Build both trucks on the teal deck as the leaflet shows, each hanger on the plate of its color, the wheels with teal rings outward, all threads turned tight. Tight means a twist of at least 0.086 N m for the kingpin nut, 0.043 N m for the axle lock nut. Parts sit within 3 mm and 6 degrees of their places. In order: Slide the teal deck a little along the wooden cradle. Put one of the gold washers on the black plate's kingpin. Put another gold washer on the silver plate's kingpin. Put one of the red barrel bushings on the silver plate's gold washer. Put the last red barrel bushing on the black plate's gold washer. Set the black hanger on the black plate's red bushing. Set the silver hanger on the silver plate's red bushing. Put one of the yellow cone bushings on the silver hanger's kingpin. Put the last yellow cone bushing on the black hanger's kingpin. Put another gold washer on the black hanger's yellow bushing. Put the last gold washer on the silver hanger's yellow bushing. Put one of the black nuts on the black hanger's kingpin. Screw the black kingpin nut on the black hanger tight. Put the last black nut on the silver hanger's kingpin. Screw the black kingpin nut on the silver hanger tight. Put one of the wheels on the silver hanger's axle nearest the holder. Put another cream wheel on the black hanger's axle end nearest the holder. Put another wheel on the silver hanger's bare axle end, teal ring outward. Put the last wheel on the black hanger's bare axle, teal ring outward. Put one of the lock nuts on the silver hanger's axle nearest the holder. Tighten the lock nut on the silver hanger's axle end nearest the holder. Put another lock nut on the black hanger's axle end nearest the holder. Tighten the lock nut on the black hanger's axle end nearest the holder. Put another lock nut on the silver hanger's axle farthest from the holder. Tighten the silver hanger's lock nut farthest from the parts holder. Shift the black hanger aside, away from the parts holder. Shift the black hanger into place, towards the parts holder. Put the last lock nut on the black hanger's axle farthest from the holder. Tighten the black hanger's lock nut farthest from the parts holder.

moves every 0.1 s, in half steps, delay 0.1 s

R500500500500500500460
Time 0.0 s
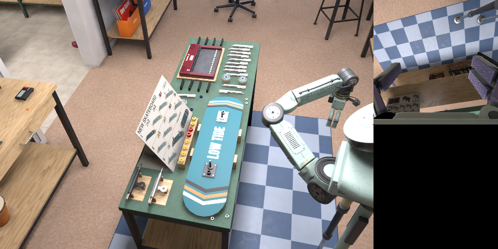C546 R660805534500600500455500411120e577768507

R508494509503498493460
R522482527505496485460
R535470544510496475460
R547462555513494468460
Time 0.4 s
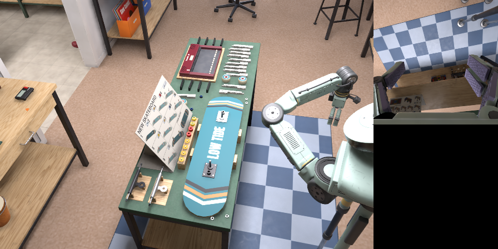C546 R663802538507600502457505410106e577769508

R550458561515492464460
R554454563516492462460
R555454565516492462460
R553454566516494462460e505518508
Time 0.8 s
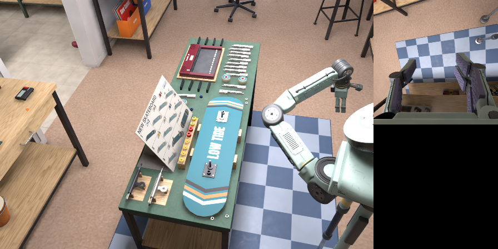C546 R673793550531594513465524410070e578773509

R553454566516492462461
R551454562516492462500
R552454564518492460500
R549454566518492460500
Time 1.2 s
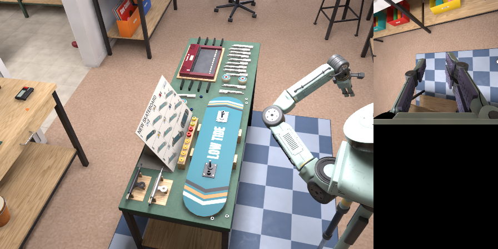C546 R684784564554580525479542412033e580777512

R542456566516492462500
R536456567516490462500e505532508
R527458568516488462500
R519458571517488463500
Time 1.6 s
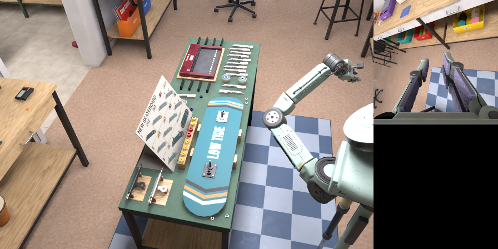C546 R692775577571560537497554416026e583784515

R511458574517486463500
R505460572517486463500
R497460573517484463500
R487464577517484463500e505540504
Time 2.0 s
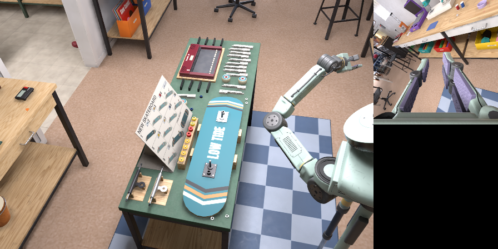C546 R695766593579536549520561424026e585792516

R483464577517484463500
R479466579517482463500
R476470579516480466500
R473476576516480466500
